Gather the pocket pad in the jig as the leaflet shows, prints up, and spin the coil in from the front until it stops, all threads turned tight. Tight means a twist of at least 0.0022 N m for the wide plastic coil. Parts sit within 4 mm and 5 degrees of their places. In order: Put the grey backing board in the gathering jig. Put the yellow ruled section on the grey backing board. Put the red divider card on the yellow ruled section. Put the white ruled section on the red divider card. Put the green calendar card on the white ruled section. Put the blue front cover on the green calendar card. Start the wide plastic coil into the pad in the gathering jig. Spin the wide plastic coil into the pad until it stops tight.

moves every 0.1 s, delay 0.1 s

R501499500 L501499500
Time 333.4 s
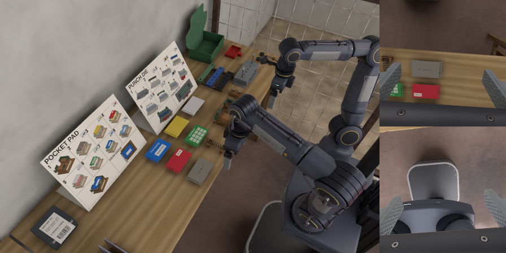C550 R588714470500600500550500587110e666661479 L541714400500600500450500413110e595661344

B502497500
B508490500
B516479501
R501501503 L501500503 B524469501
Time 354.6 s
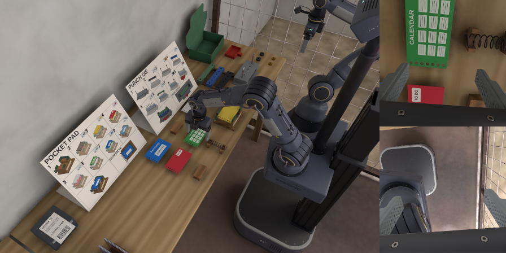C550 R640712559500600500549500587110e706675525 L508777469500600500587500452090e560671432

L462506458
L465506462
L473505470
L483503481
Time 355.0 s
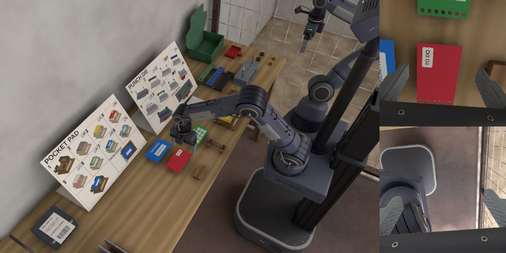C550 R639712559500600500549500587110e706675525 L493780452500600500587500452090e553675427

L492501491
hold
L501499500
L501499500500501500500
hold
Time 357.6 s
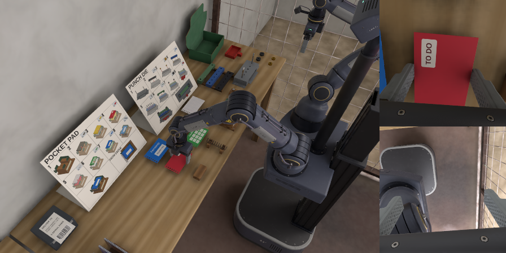C550 R639712559500600500549500587110e706675525 L490792448500600500587500451076e545682428

L503469502
L508459507
L517460517
L527469526
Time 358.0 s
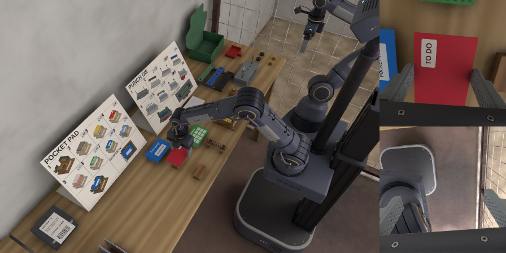C550 R640712559500600500549500587110e707675525 L492779451500600500587501451076e551677426

L533483533
L536494536e513490506
L537500538
L537501538
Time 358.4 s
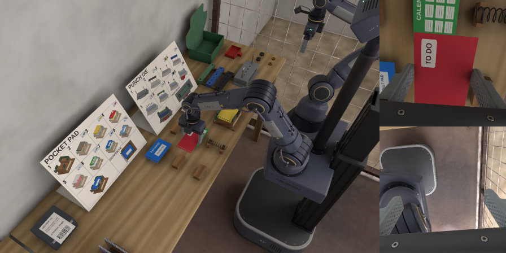C550 R640712559500600500549500587110e706675525 L505773465500600500587500451076e559671428

L537501538
L537501538
L537502538
L537502538
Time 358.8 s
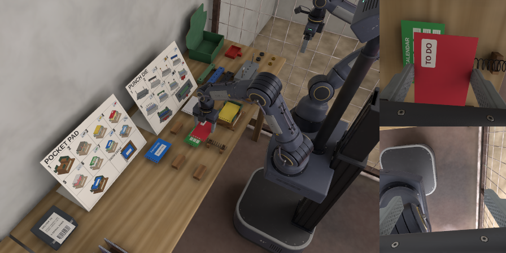C550 R640712559500600500549500587110e707674525 L521774482500600500587500451076e563668434

L537501538
L537501538
L537501538
L537501537
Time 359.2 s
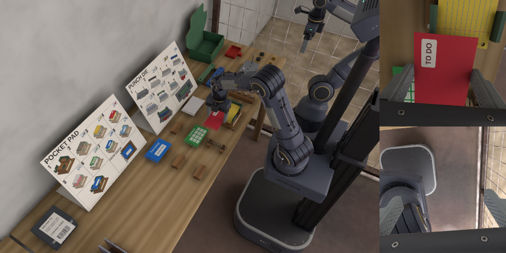C550 R640712559500600500549500587110e707674525 L536775498500600500587500451076e567668444

L537501537
L533501533
L525501525
L516501516
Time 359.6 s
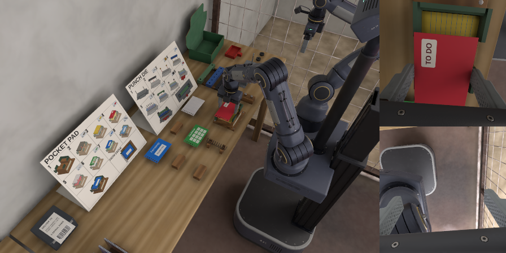C550 R640712559500600500549500587110e707674525 L550775513500600500587500451076e572669454

L508500507
hold
hold
L500499499
L500500499
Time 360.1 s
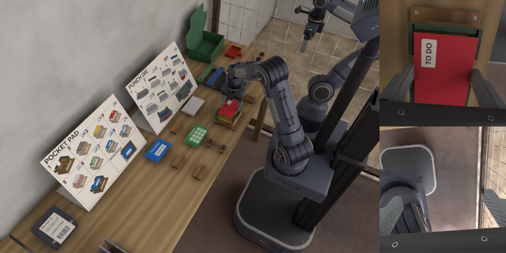C550 R640712559500600500549500587110e707674525 L553776517500600500587500451076e573669457

L499505499e496503500
L499510498e495504502
L499512498e496504504
L500510499501500501500e498503505
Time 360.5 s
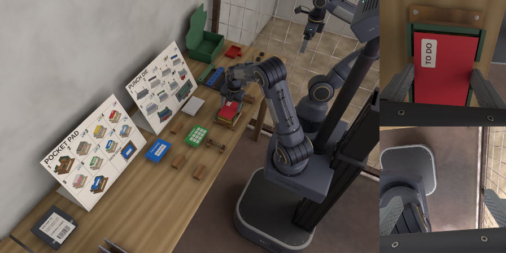C550 R640712559500600500549500587110e706675525 L553778516500600500587500451076e572670458

L500507499
L501503499500500500514
L500501499
hold
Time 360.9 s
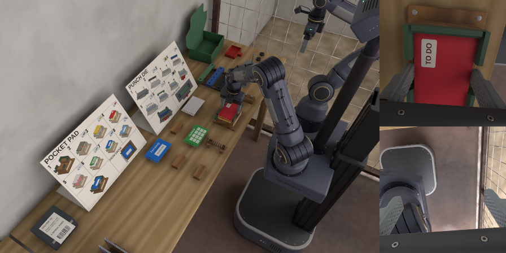C550 R640712559500600500549500587110e706675525 L553781516499600500587501451077e571671459

hold
L501498499
L501492499
L499484499
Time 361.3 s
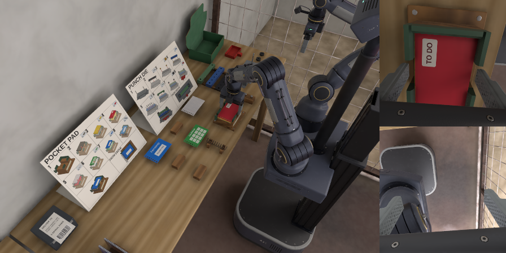C550 R640712559500600500549500587110e706675525 L553781517499600500587501451090e571671460

L492475502
L484472506
L472483512
L460496518
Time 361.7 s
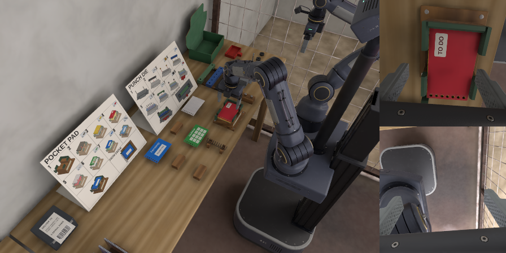C550 R640712559500600500549500587110e706675525 L548771518499600501587501451090e572670456

L453507520
L452511520
L453512520
L454511520
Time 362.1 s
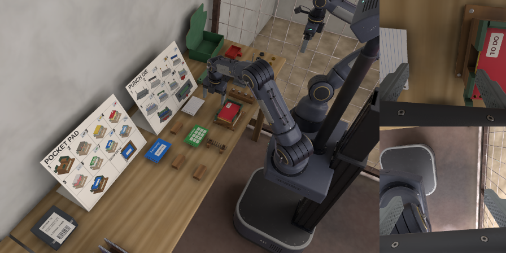C550 R640712559500600500549500587110e707675525 L529774527500600500587500451090e563678464

L455511520
L458510519
L468507514
L480504508
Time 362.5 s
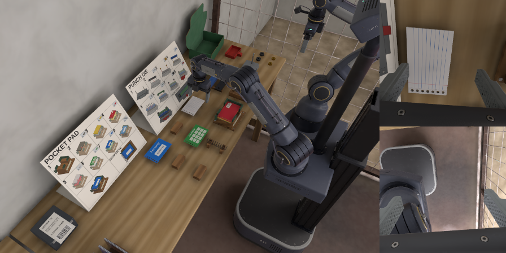C550 R640712559500600500549500587110e707675525 L510779535500600500587500451090e554693473

L491501503
hold
hold
L500499499
hold
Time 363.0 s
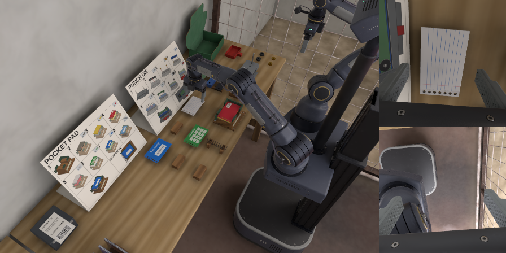C550 R640712559500600500549500587110e707675525 L506780537500600500587501451090e552698476

L500500499
L501504499
L501510499
L500519499
L500524499500499499500
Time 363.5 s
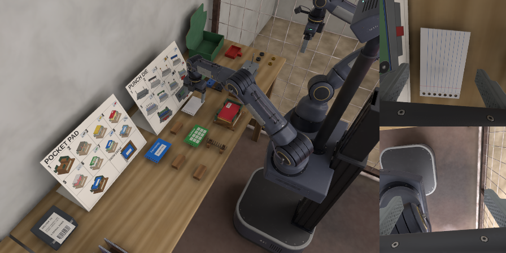C550 R640712559500600500549500587110e707675525 L507782537499600500587501451090e552699476

L501521499
L501515499500500500500
L500508499
L500506499
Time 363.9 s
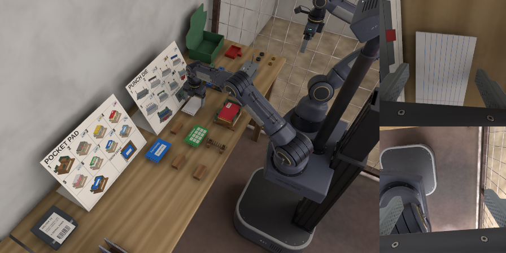C550 R640712559500600500549500587110e707675525 L507790537500600500587500451090e550703478

hold
hold
L501499499500500500485
L501499499
hold
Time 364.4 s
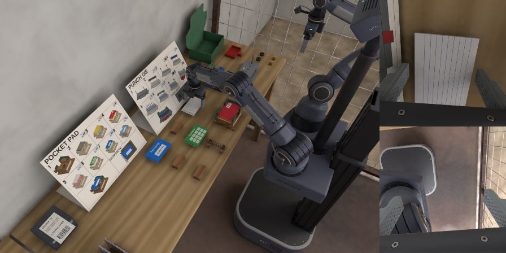C550 R640712559500600500549500587110e707675525 L507792537500600500587500451090e550704478

hold
hold
hold
L500498499501500500497
